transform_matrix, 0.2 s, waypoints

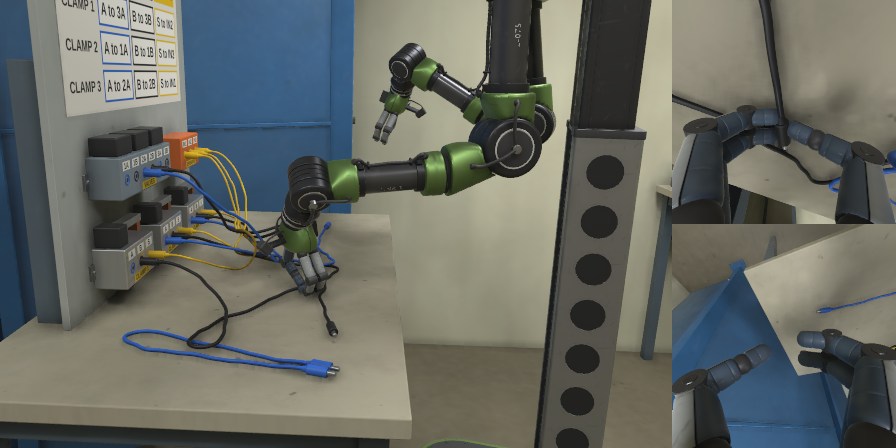R 400 -310 222, 34 2 -94, -3 100 1, 26, tips 0 -22 130, 12 21 130, -12 21 131. L 402 281 0, -9 -11 -99, 79 -61 0, 7, tips 0 11 127, 12 -12 129, -12 -13 130. Base. Camera 23 1288 405, 29 -92 -25, -95 -30 1
right matrix: -0.941 -0.031 0.337 0.400 -0.024 0.999 0.024 -0.310 -0.338 0.014 -0.941 0.222; gripper: 0.026; thumb: 0.000 -0.022 0.130; index: 0.012 0.021 0.130; middle: -0.012 0.021 0.131
left matrix: 0.608 0.789 -0.089 0.402 0.781 -0.614 -0.114 0.281 -0.144 0.000 -0.990 0.000; gripper: 0.007; thumb: 0.000 0.011 0.127; index: 0.012 -0.012 0.129; middle: -0.012 -0.013 0.130
base: 0.000 0.000 0.000

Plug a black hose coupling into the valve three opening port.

right matrix: -0.943 -0.027 0.333 0.400 -0.020 0.999 0.026 -0.310 -0.333 0.018 -0.943 0.222; gripper: 0.025; thumb: 0.000 -0.021 0.129; index: 0.012 0.020 0.130; middle: -0.012 0.021 0.130
left matrix: 0.607 0.790 -0.090 0.402 0.781 -0.614 -0.117 0.281 -0.148 0.000 -0.989 0.014; gripper: 0.000; thumb: 0.000 0.003 0.121; index: 0.012 -0.004 0.126; middle: -0.012 -0.004 0.125
